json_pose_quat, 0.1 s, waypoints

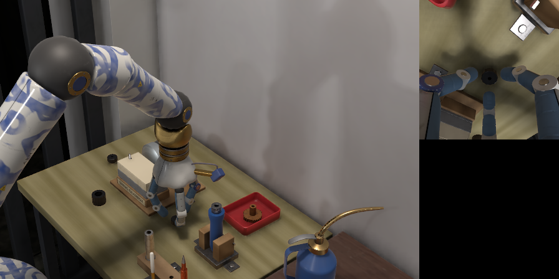R 531 85 30, 0 0 -100, -98 -19 0, 36, tips 0 -26 147, 22 13 146, -22 13 147. Base. Camera -40 -891 950, 47 70 -55, 83 -56 0
{"arm": {"position": [0.531, 0.085, 0.030], "rotation": [0.002, 0.771, -0.637, -0.001], "gripper": 0.036, "thumb": [0.000, -0.026, 0.147], "index": [0.022, 0.013, 0.146], "middle": [-0.022, 0.013, 0.147]}, "base": [0.000, 0.000, 0.000]}

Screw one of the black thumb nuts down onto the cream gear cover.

{"arm": {"position": [0.531, 0.085, 0.023], "rotation": [-0.001, 0.768, -0.641, -0.003], "index": [0.023, 0.013, 0.147], "middle": [-0.023, 0.013, 0.147]}, "base": [0.000, 0.000, 0.001]}
